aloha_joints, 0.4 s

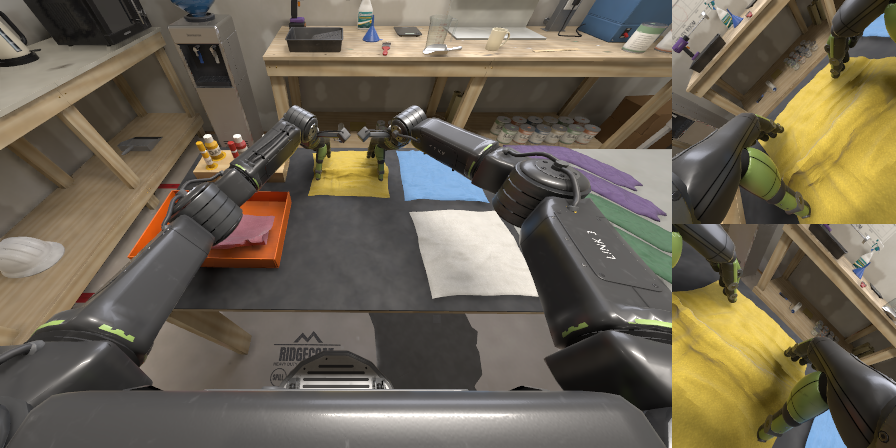R joints 82 20 -88 52 -110 50 -152, 705 -130 28, 1 3 -100, 98 19 1, 96, tips 15 -12 123, 21 105 124, 4 106 125, -12 107 121, -27 101 104. L joints 71 3 -55 43 40 -61 21, 708 43 28, 2 -1 -100, -98 22 -2, 96, tips 15 12 123, 21 -105 125, 3 -106 126, -12 -107 122, -28 -102 104. Torso joints 353. Base. Head 0 52. Camera 100 -1 494, 61 0 -79, 0 -100 0
[1.245, 0.059, -0.967, 0.749, 0.699, -1.061, 0.371, 1.00, 0.015, 0.012, 0.123, 0.021, -0.105, 0.125, 0.003, -0.106, 0.126, -0.012, -0.107, 0.122, -0.028, -0.102, 0.104, 1.438, 0.345, -1.538, 0.902, -1.928, 0.868, -2.661, 1.00, 0.015, -0.012, 0.123, 0.021, 0.105, 0.124, 0.004, 0.106, 0.125, -0.012, 0.107, 0.121, -0.027, 0.101, 0.104, 0.353, 0.000, 0.000, 0.000, 0.000, 0.909]

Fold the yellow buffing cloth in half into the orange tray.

[1.245, 0.058, -0.967, 0.744, 0.699, -1.057, 0.368, 1.00, 0.015, 0.013, 0.123, 0.021, -0.105, 0.124, 0.004, -0.106, 0.126, -0.013, -0.106, 0.121, -0.028, -0.104, 0.102, 1.436, 0.347, -1.539, 0.906, -1.930, 0.866, -2.658, 1.00, 0.015, -0.012, 0.123, 0.021, 0.106, 0.124, 0.004, 0.106, 0.125, -0.012, 0.107, 0.121, -0.028, 0.104, 0.102, 0.353, 0.000, 0.000, 0.000, 0.002, 0.909]
